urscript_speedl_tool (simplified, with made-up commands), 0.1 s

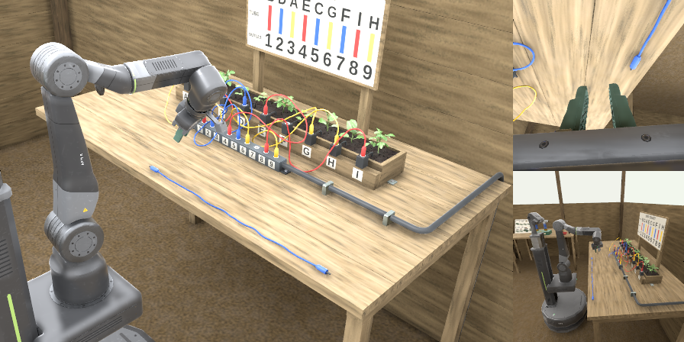R -186 749 1494, -38 83 40, -51 17 -84, 24. Base. Camera 866, 2 50 87, 100 -4 0

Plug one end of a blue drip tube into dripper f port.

speedl(in_tool([0.062, 0.145, 0.057, -0.03, -0.48, 0.62]), a=5)
rq_move(200)
set_base([0.000, 0.000, 0.00])
